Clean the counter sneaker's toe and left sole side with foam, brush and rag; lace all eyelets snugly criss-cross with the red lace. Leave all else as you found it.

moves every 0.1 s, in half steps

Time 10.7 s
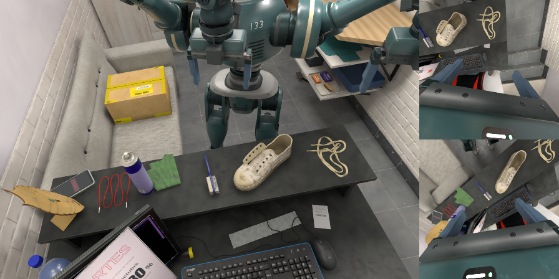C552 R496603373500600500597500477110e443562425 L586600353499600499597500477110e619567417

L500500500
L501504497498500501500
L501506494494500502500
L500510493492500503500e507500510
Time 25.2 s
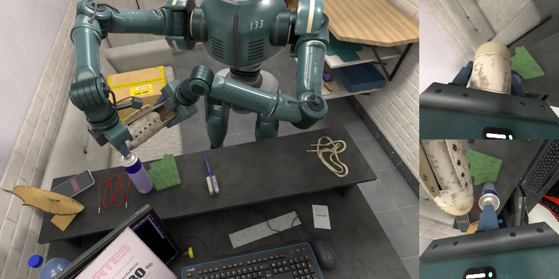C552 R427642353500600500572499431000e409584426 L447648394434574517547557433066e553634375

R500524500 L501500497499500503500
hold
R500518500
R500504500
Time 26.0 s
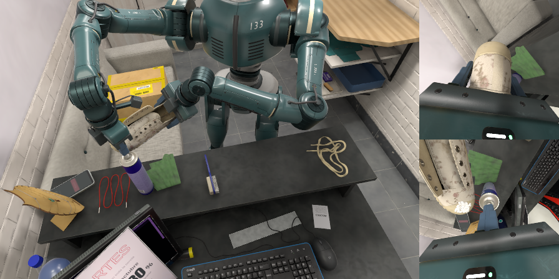C552 R427641353500600500572500431000e410583426 L447648394434573517547558433066e554634375

hold
hold
L517500517
L537500533496498498500
L566506532493492493500
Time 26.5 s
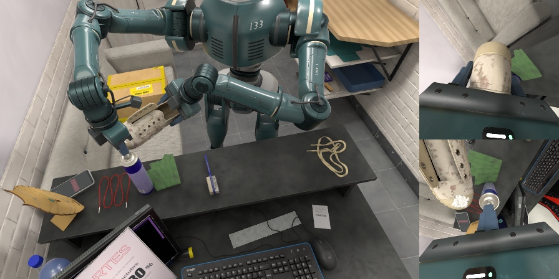C552 R427641353500600500572500431000e410583426 L450649397434574515548557433066e556634375

L587512520490488490500
L599522499490484485500e569498494
L602530478487482482500
L601538467485480481500
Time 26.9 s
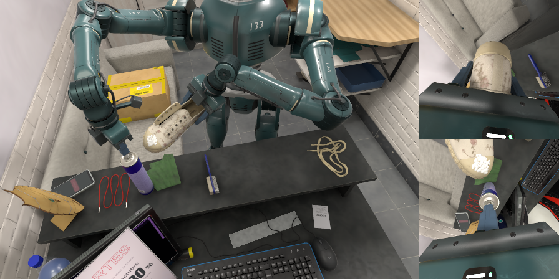C552 R427641353500600500572500431000e410583426 L468652398440580504559548435066e571633373

L600546465484478480500
L598554466484476480500
R500498500 L594558467484478480500
R499480503500502500500 L594560467484478477500
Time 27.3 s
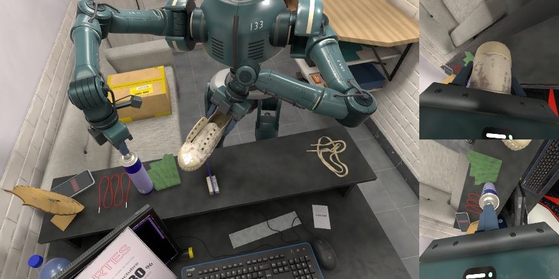C552 R427640353500600500572500431000e410583426 L491664390455588483577528443066e586633375

R503464508501506497540 L595560468484476477500
R510470525500516490540 L593558469484478480500
R515488543503524483540e473488535 L587558474485480481500
R516500552505528482540 L571556483487484485500
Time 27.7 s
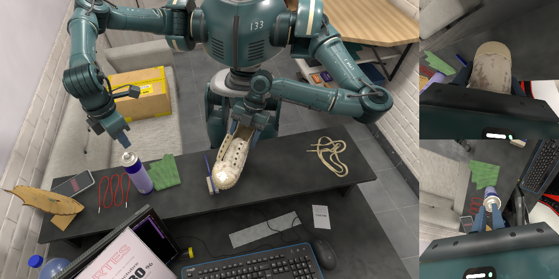C552 R429635359507600501564496424018e407581431 L511678383473590466589510455066e597635379

R517504549504530481538 L553554492489488488500
R519506548504530481500 L540552499492490491500
R519506548504530481500 L527548503495494493500
R517508546504530481500 L517536503
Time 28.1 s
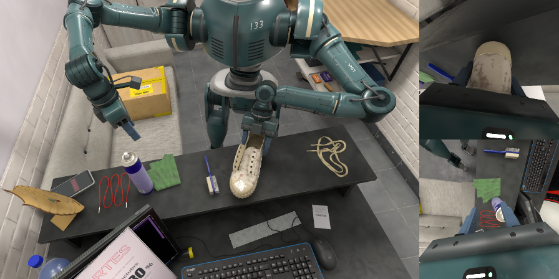C552 R433636369521598500545490411054e399582441 L520689382482590460592501461066e602640382

R517512542504530481500e461530542 L506524501
R516516537504528481500 L501512502
R514520534504528481500 L500504500499498498526
R515524529504530481500
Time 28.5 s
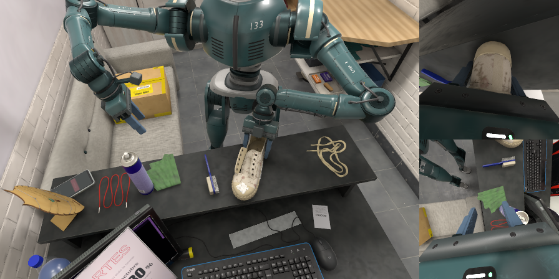C552 R437640377535594496523488403056e392588450 L521692382483590459592500462070e603641383

R514528524505530482500
R515532521505530482500
R514536517504530481500
R512540511504528481500e477544530
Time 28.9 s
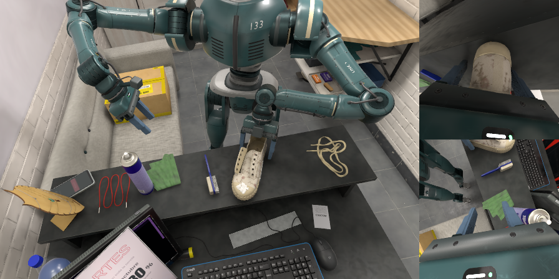C552 R440645382544589490501489401056e387594458 L521692382483590459593500462092e602641383

R510544508504528481500 L499498498
R511548505504530481500 L499480498508500497500
R511550505504530481500 L499456498518500495500
R511548502504528481500e487540524 L499434498528500491500
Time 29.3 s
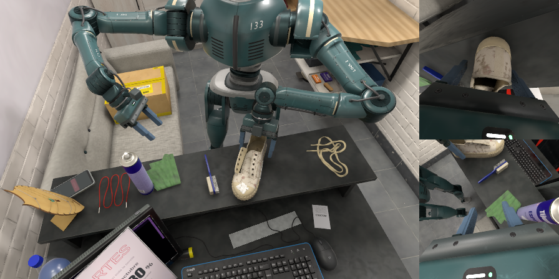C552 R442655383554582482478493403056e383602463 L521689382485592463593500462092e602638382

R509548503504528481500 L496422498531498488460
R508544502501526484500 L477430492529490489460
R507536503501522487500 L453448481527480493460
R504522502502514492500 L429472471521470495464
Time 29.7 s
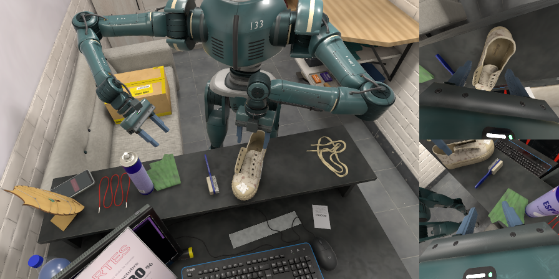C552 R444666384560575471457499410056e382609467 L516674380494599485595501469071e593630376

L414490464515464497500
L408500459512460499500
L408502459510458500500
L411502459509460499500
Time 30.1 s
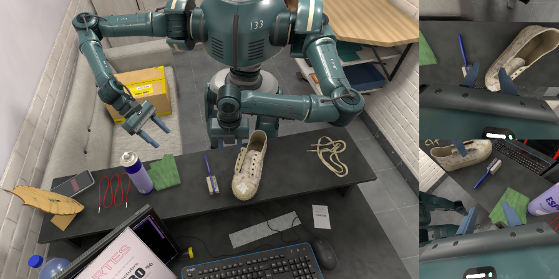C552 R444667384560574470455500411056e382610467 L496672372498600495600501498044e572630373

L416500463509462499500
L435500470507470500500
L456500479503480501500
L478502489
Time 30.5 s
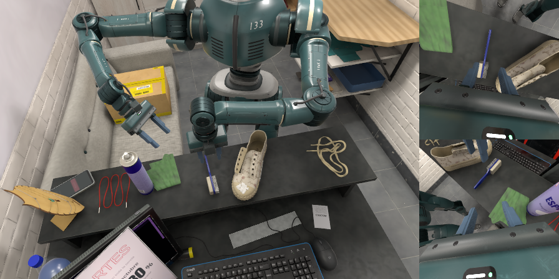C552 R444667384560574470455500411056e382610467 L482672366500600501598500520044e556628374

hold
hold
hold
hold
